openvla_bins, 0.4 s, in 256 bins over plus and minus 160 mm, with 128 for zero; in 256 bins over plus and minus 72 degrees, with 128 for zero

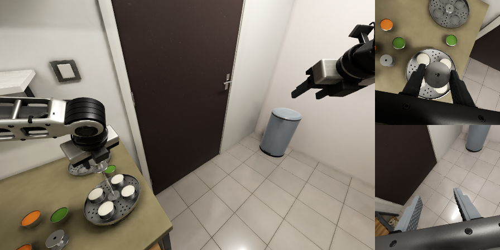R 353 -90 406, 8 23 97, 99 6 -10, 57. L -275 105 421, -38 57 72, 63 -41 66, 43. Base. Camera 543, 0 -85 -53

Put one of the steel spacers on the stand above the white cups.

128 128 128 128 128 128 132 128 133 131 128 128 128 77 128 128 128
